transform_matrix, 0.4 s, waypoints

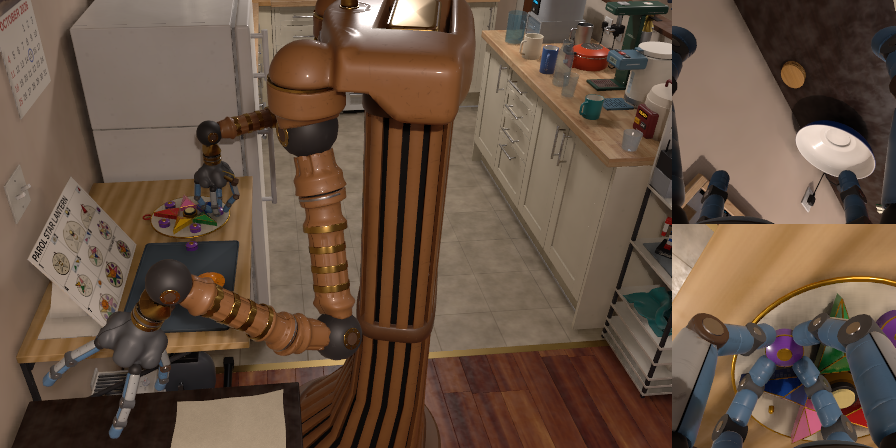R 532 -359 35, 0 0 -100, 98 21 0, 31, tips 0 -24 177, 25 0 177, 0 26 177, -25 0 178. L 413 626 246, 52 12 -85, -69 -53 -50, 195, tips 0 110 179, 110 0 179, 0 -110 179, -110 0 179. Base. Camera -168 1426 1192, 13 -83 -55, -99 -16 0
right matrix: -0.213 0.977 -0.002 0.532 0.977 0.213 0.002 -0.359 0.003 -0.002 -1.000 0.035; gripper: 0.031; thumb: 0.000 -0.024 0.177; index: 0.025 0.000 0.177; middle: 0.000 0.026 0.177; ring: -0.025 0.000 0.178
left matrix: 0.507 -0.689 0.517 0.413 -0.841 -0.526 0.125 0.626 0.186 -0.498 -0.847 0.246; gripper: 0.195; thumb: 0.000 0.110 0.179; index: 0.110 0.000 0.179; middle: 0.000 -0.110 0.179; ring: -0.110 0.000 0.179
base: 0.000 0.000 0.000

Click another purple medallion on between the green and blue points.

right matrix: -0.213 0.977 -0.001 0.532 0.977 0.213 0.002 -0.359 0.002 -0.001 -1.000 0.025; gripper: 0.016; thumb: 0.000 -0.005 0.167; index: -0.003 0.001 0.160; middle: -0.001 -0.004 0.160; ring: 0.004 -0.001 0.160
left matrix: 0.507 -0.689 0.517 0.414 -0.841 -0.526 0.125 0.626 0.186 -0.498 -0.847 0.246
base: 0.000 0.000 -0.001
